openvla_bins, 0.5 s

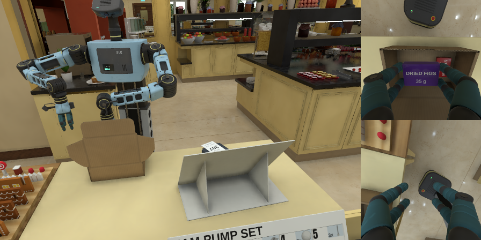R -601 28 1160, 3 90 44, -39 -39 83, 47, tips 18 -32 131, 19 32 131, -19 31 131, -19 -31 131. L -335 114 1070, 3 90 44, 99 -10 12, 64, tips 18 40 131, 19 -40 131, -19 -40 131, -19 41 131. Base. Camera 1491, -3 -90 -44

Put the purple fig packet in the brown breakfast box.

128 128 128 128 128 128 108 128 128 128 128 128 128 128 128 128 128 128 128 127 129 128 128 129 128 113 128 128 128 128 128 128 128 128 128 128 128 128 128 128 128
